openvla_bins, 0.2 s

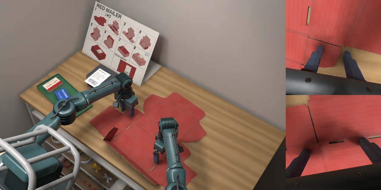R 96 255 1547, -1 64 76, -62 59 -51, 110. L -74 80 1692, 5 69 73, -75 -45 48, 45. Base. Camera 2141, 1 -64 -76

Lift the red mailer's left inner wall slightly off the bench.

128 128 128 128 128 128 255 120 125 128 128 131 131 101 128 128 128
